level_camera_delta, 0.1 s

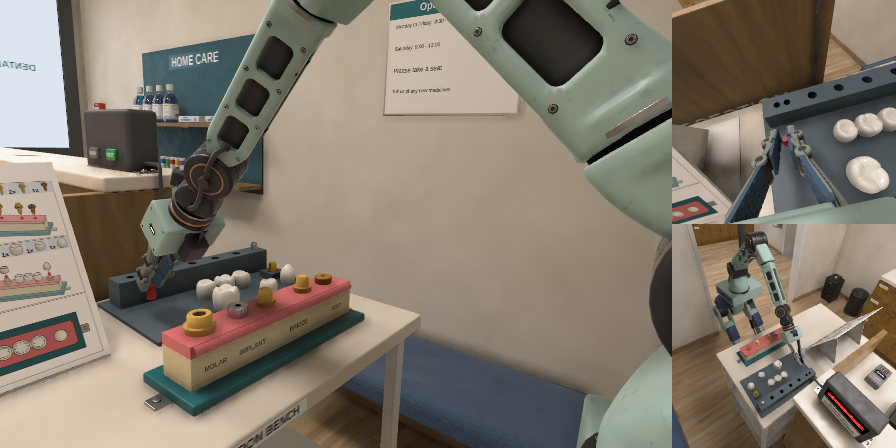R -302 241 678, -53 72 45, 65 0 76, 13. Camera 315, 1 20 98, 100 -4 0

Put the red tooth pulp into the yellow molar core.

R529477463500503499487
